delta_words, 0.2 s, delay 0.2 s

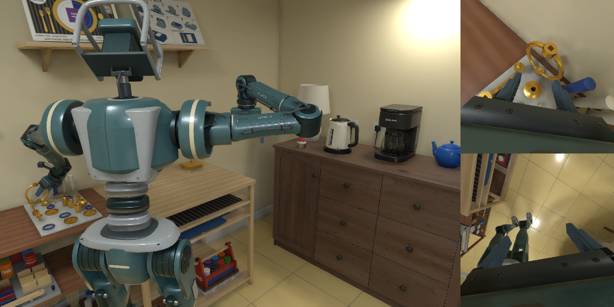R 56 287 1151, 0 100 0, 99 0 -14, 110. L -951 612 1446, -68 71 18, 26 0 97, 62. Base. Camera 696, 0 28 96, 100 2 0

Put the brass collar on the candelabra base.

R right 0 L right 1 down 27 tipaway 0 B500500500
